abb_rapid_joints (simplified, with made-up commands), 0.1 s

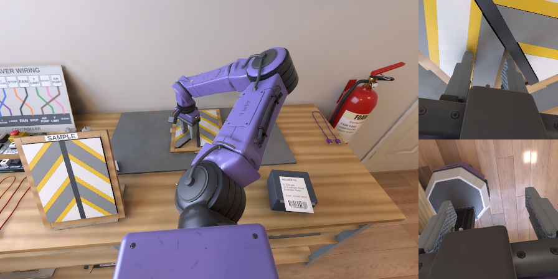R joints 169 -16 -18 130 40 -55 -19, 377 -312 146, 0 0 -100, 0 -100 0, 94. L joints 125 44 -90 102 89 -72 -74, 12 683 39, 0 0 -100, 72 -70 0, 40. Torso joints 634. Base. Head 86 45. Camera 56 82 593, 5 71 -71, 100 -7 0
T_ROB_R: MoveAbsJ [169.4,-15.6,-18.3,129.9,39.5,-55.3,-18.7], v10, fine, tool0;
T_ROB_R: g_MoveTo 94.0;
T_ROB_L: MoveAbsJ [125.1,44.1,-89.8,101.6,88.5,-72.3,-74.1], v10, fine, tool0;
T_ROB_L: g_MoveTo 40.2;
Set_torso [634.3];
Set_base [0.0,0.0,0.0];
Set_head [86.0,45.0];

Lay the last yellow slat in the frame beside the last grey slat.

T_ROB_L: MoveAbsJ [125.7,42.3,-91.1,101.6,87.8,-74.0,-70.6], v80, fine, tool0;
Set_base [0.1,0.0,0.0];
